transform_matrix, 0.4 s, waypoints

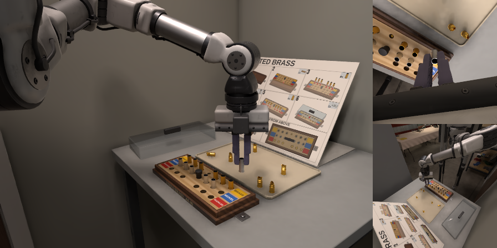R 620 -172 90, 1 0 -100, 34 -94 0, 10. Base. Camera 73 -390 374, 79 52 -32, 53 -84 -6
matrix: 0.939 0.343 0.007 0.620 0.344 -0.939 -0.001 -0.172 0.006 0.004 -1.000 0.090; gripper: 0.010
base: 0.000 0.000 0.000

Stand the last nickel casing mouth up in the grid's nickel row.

matrix: 0.939 0.345 0.000 0.566 0.345 -0.939 0.004 -0.146 0.001 -0.003 -1.000 0.072; gripper: 0.006
